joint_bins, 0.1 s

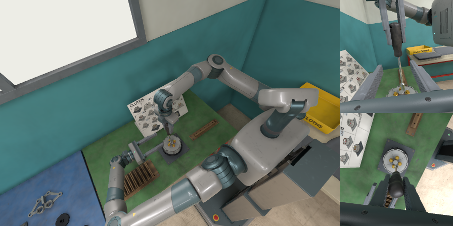R joints 110 -17 -86 83 109 -90 -2, 418 259 295, 0 0 -100, -97 -22 0, 33. L joints 40 83 -63 103 -5 74 -111, 430 331 230, -5 -100 0, -100 5 0, 70. Torso joints 712. Base. Camera -1 473 1065, 53 -30 -80, -57 -82 -8

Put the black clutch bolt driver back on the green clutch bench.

126 127 131 125 125 123 89 0 128 128 128 128 128 128 128 140 128 128 128 128
